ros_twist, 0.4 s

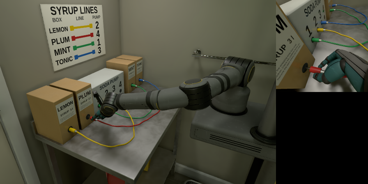R 613 217 51, 75 25 -62, -5 -90 -43, 9, tips 14 22 104, 13 52 106, 6 37 52. Base. Camera 105 769 539, 41 -81 -43, -89 -45 0

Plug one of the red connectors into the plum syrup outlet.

twist: {linear: {x: -0.023, y: 0.000, z: -0.002}, angular: {x: -0.01, y: -0.08, z: 0.05}}
gripper: {position: 0.001}
thumb: {thumb_x: -0.003, thumb_y: 0.023, thumb_z: 0.000}
index: {index_x: 0.000, index_y: -0.007, index_z: -0.003}
middle: {middle_x: -0.002, middle_y: -0.003, middle_z: 0.025}
cmd_vel: {linear: {x: 0.000, y: 0.000}, angular: {z: 0.000}}
